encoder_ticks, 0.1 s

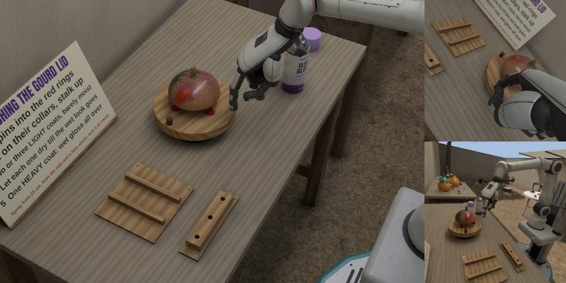R joints 12 0 105 -6 68 -55, 543 -53 954, -26 -9 -96, 91 32 -28, 0, tips 46 111 134, 41 156 172, 8 57 91, -14 53 84, -31 53 77. Torso joints 367. Base. Camera 167 902 1920, 33 -58 -74, -87 -49 0
2185,2049,3242,1983,2819,1421,0,46,111,134,41,156,172,8,57,91,-14,53,84,-31,53,77,367,0,0,2048

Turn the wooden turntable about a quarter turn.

2174,2085,3247,2013,2761,1437,0,46,111,134,41,156,172,8,57,91,-14,53,84,-31,53,77,367,0,0,2048
